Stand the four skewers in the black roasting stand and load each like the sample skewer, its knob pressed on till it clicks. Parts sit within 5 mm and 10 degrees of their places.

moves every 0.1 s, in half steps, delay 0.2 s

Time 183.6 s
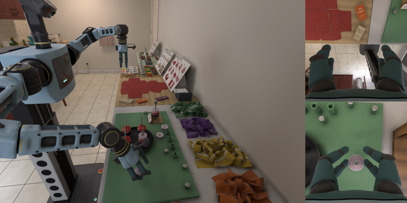C528 R491623346549587510520500402031t519476631i519524631m481526631r481474631e400550309 L450567520500600500512500401112t519566631i519434631m481434631r481566631e384525556

R454422597500458500500r500506499
R450426601502458500500m500493499
R448432603502458500500r500507499
R446436605502458500500
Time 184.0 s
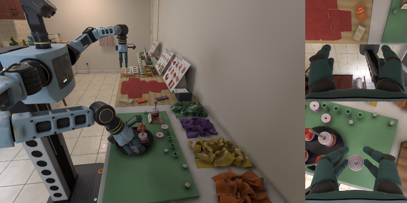C528 R484610361546586520541500409031t519476631i519524631m481526631r481474631e396549308 L450567520500600500512500401112t519566631i519434631m481434631r481566631e384525556

R448446603500460502500r500508498
R450458597500464502500m500492498
R459478581500470500500r500508498
R471502555502478500500r500508498
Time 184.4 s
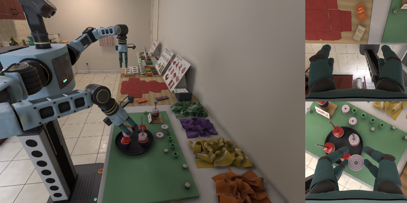C528 R476600379540586530561500420031t519476631i519524631m481525632r481474632e398548308 L450567520500600500512500401112t519566631i519434631m481434631r481566631e384525556

R483514530r500509498
Rm500491498
hold
Rm500491497
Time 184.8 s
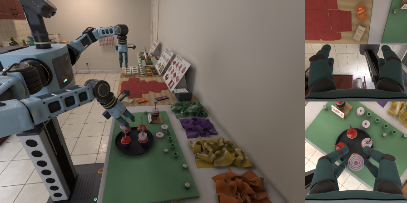C528 R471600388536586535569500428031t519476631i519524631m481525632r481474632e403548309 L450567520500600500512500401112t519566631i519434631m481434631r481566631e384525556

Rr500510497
R498500500m500490497
hold
R498504500498500500500r500511497
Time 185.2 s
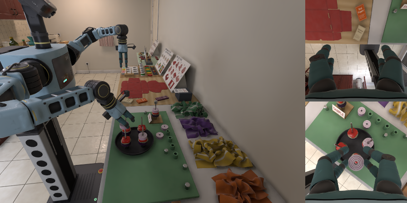C528 R471600388536586536570501428031t519476631i519524631m481525631r481475631e403548309 L450567520500600500512500401112t519566631i519434631m481434631r481566631e384525556

R500510502
R500516502m500489497
R498522500
R498532500
